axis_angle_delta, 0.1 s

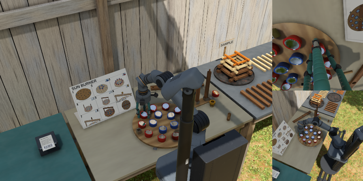R 636 -22 35, 0 0 -100, 91 42 0, 64. Base. Camera -670 672 1409, 71 -35 -62, -47 -88 -4

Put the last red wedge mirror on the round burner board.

position: 0.0 0.0 3.0; rotation: -0.05 -0.93 0.37 0.1
base: 0.0 0.0 0.0
